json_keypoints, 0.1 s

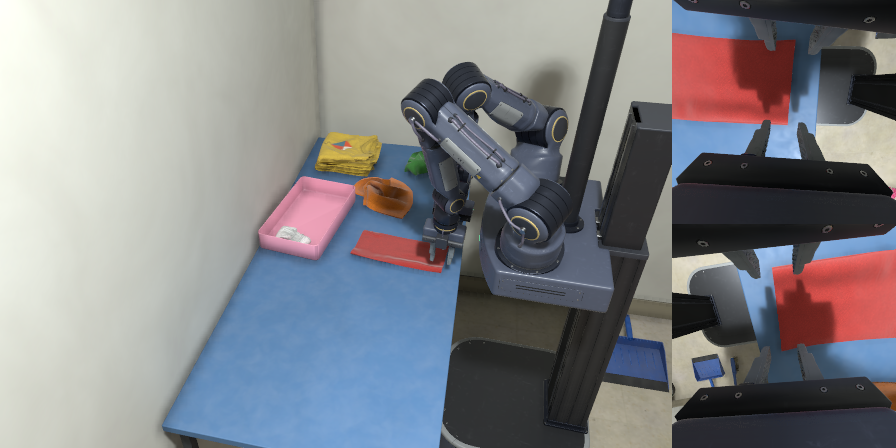R 269 -91 52, 5 8 -100, 100 -7 4, 38. L 277 19 52, 3 -8 -100, -100 7 -4, 38. Base. Camera 178 1335 1159, 24 -76 -60, -96 -27 -3
{"right": {"points": [263.8, -100.0, 171.5, 240.5, -88.7, 50.9, 298.0, -92.7, 53.2]}, "left": {"points": [273.6, 28.4, 171.5, 248.4, 20.5, 50.9, 306.0, 16.8, 53.0]}, "base": [0.0, 0.0, 0.000]}

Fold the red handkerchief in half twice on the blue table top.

{"right": {"points": [262.9, -99.8, 163.5, 239.4, -88.6, 42.9, 297.0, -92.6, 45.1]}, "left": {"points": [272.9, 28.8, 163.6, 247.7, 20.8, 43.1, 305.4, 17.1, 45.1]}, "base": [0.0, -0.2, 0.000]}
